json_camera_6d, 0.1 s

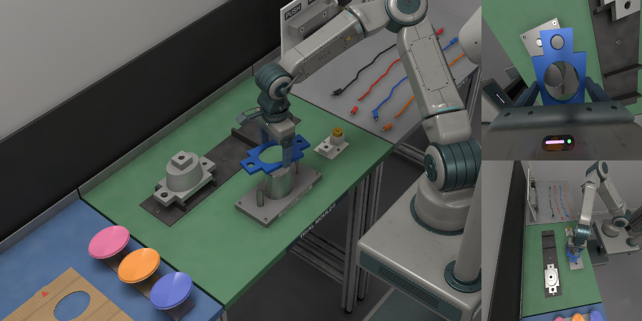R 88 -22 1722, 5 72 69, -53 -57 63, 90. Base. Camera 1307, -6 -72 -69
{"arm": {"position": [0.088, -0.022, 1.722], "rotation": [-0.847, 0.395, -0.355, -0.529, -0.565, 0.633], "gripper": 0.090}, "base": [0.000, 0.000, 0.000]}

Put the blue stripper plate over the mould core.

{"arm": {"position": [0.094, -0.004, 1.714], "rotation": [-0.701, 0.516, -0.493, -0.712, -0.456, 0.534], "gripper": 0.080}, "base": [0.000, 0.000, 0.000]}
